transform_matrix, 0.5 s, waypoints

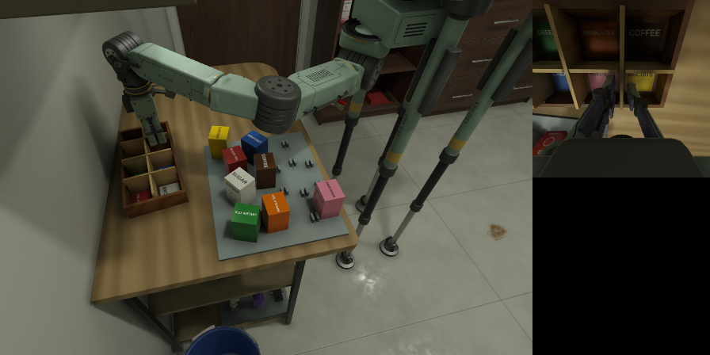R 820 -14 858, 0 1 -100, 11 -99 -1, 19. Base. Camera 681 687 1410, -17 -64 -75, -97 26 1
matrix: 0.994 0.107 -0.004 0.820 0.108 -0.994 0.006 -0.014 -0.004 -0.006 -1.000 0.858; gripper: 0.019
base: 0.000 0.000 0.000

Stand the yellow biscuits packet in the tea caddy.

matrix: 0.994 0.107 -0.004 0.816 0.107 -0.994 0.006 -0.012 -0.004 -0.007 -1.000 0.887
